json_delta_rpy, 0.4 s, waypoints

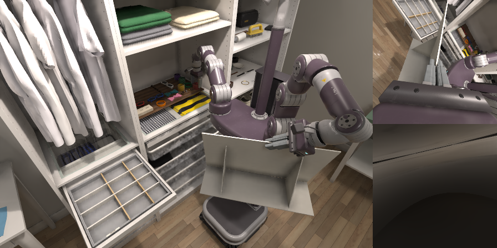R -177 -674 110, 0 -3 -100, 0 100 -3, 79. L 327 284 462, 23 -72 -65, -70 -59 40, 7. Base. Camera 837 517 959, -47 -62 -63, -78 62 -4

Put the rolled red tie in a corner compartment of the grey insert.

{"right": {"position": {"x": -0.5, "y": -0.5, "z": 0.1}, "grip": 0.45}, "left": {"position": {"x": -0.4, "y": -0.4, "z": 0.8}, "rotation": {"roll": -0.2, "pitch": 0.0, "yaw": 0.0}, "grip": 0.00}, "base": {"forward": 0.0, "left": -0.1, "turn_left": 0.0}}
